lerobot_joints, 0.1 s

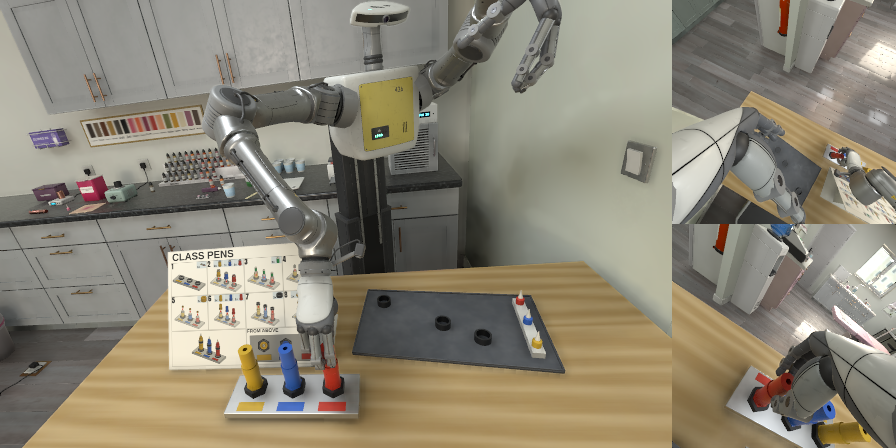R joints 74 77 -105 80 -121 38 -100, 640 -544 113, -1 0 -100, 82 -57 -1, 29, tips 15 28 134, 26 73 135, 6 73 135, -11 43 70. L joints 111 2 -31 32 71 -101 81, 693 -204 586, -43 -54 -73, -79 -17 59, 104, tips 9 10 133, 25 -112 135, 6 -113 135, -11 -113 131. Torso joints 894. Base. Camera 1109 -708 593, -83 38 -40, 46 88 -12
{"right_j1.pos": 73.6, "right_j2.pos": 76.9, "right_j3.pos": -104.8, "right_j4.pos": 80.0, "right_j5.pos": -120.5, "right_j6.pos": 37.7, "right_j7.pos": -100.0, "right_grip.pos": 28, "right_thumb_x.pos": 14.9, "right_thumb_y.pos": 28.3, "right_thumb_z.pos": 133.8, "right_index_x.pos": 25.9, "right_index_y.pos": 73.4, "right_index_z.pos": 135.4, "right_middle_x.pos": 6.4, "right_middle_y.pos": 73.3, "right_middle_z.pos": 135.1, "right_ring_x.pos": -10.8, "right_ring_y.pos": 43.3, "right_ring_z.pos": 70.3, "left_j1.pos": 110.7, "left_j2.pos": 2.0, "left_j3.pos": -30.9, "left_j4.pos": 31.8, "left_j5.pos": 71.1, "left_j6.pos": -100.7, "left_j7.pos": 80.6, "left_grip.pos": 100, "left_thumb_x.pos": 8.8, "left_thumb_y.pos": 9.9, "left_thumb_z.pos": 133.1, "left_index_x.pos": 24.9, "left_index_y.pos": -112.5, "left_index_z.pos": 134.8, "left_middle_x.pos": 6.5, "left_middle_y.pos": -112.5, "left_middle_z.pos": 135.3, "left_ring_x.pos": -11.4, "left_ring_y.pos": -113.2, "left_ring_z.pos": 131.3, "t1.pos": 893.7, "forward.pos": 0.0, "left.pos": 0.0, "turn_left.pos": 0.0}

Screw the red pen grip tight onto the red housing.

{"right_j1.pos": 74.2, "right_j2.pos": 78.7, "right_j3.pos": -109.5, "right_j4.pos": 77.3, "right_j5.pos": -109.5, "right_j6.pos": 23.0, "right_j7.pos": -122.5, "right_grip.pos": 28, "right_thumb_x.pos": 15.2, "right_thumb_y.pos": 28.0, "right_thumb_z.pos": 134.2, "right_index_x.pos": 25.8, "right_index_y.pos": 73.5, "right_index_z.pos": 135.4, "right_middle_x.pos": 6.3, "right_middle_y.pos": 72.8, "right_middle_z.pos": 135.0, "right_ring_x.pos": -10.8, "right_ring_y.pos": 43.3, "right_ring_z.pos": 71.3, "left_j1.pos": 111.0, "left_j2.pos": 1.9, "left_j3.pos": -31.0, "left_j4.pos": 31.1, "left_j5.pos": 71.2, "left_j6.pos": -100.5, "left_j7.pos": 80.2, "left_grip.pos": 100, "left_thumb_x.pos": 8.8, "left_thumb_y.pos": 9.9, "left_thumb_z.pos": 133.1, "left_index_x.pos": 24.9, "left_index_y.pos": -112.5, "left_index_z.pos": 134.8, "left_middle_x.pos": 6.5, "left_middle_y.pos": -112.5, "left_middle_z.pos": 135.3, "left_ring_x.pos": -11.4, "left_ring_y.pos": -113.2, "left_ring_z.pos": 131.3, "t1.pos": 893.1, "forward.pos": 0.0, "left.pos": 0.0, "turn_left.pos": 0.0}
